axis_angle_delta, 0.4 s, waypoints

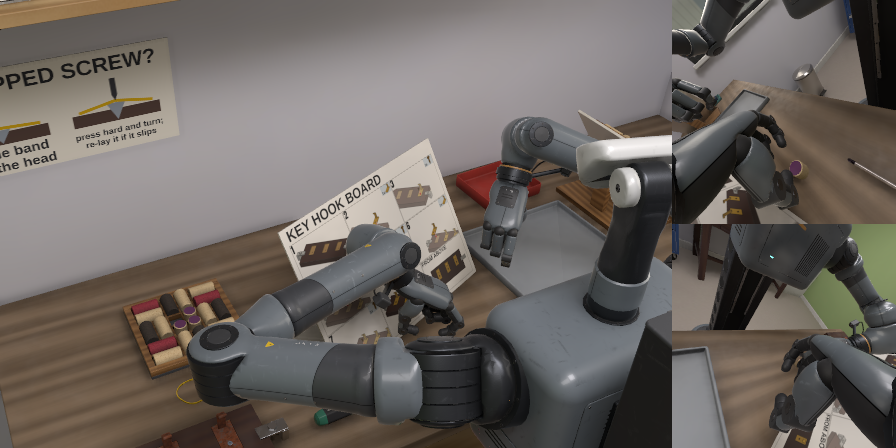R 430 -152 892, 0 -1 -100, -64 77 0, 19, tips 17 22 108, 26 71 110, 6 44 75, -13 40 67. L 381 36 810, 0 -1 -100, 35 94 -1, 19, tips 17 -22 108, 26 -71 109, 6 -44 75, -13 -41 66. Base. Camera -441 627 1793, 72 -35 -60, -43 -90 1

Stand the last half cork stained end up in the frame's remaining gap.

right position: 0.0 0.0 0.0; gripper: 1.9; thumb: 0.0 0.0 0.0; index: 0.0 0.1 0.0; middle: 0.0 0.0 0.0; ring: 0.0 0.0 0.0
left position: 0.3 0.1 -2.7; rotation: -0.18 -0.79 0.59 0.1; gripper: 1.9; thumb: 0.1 -0.1 0.0; index: 0.0 0.1 0.0; middle: 0.0 0.0 -0.1; ring: 0.0 0.0 0.0
base: 0.0 0.0 0.0
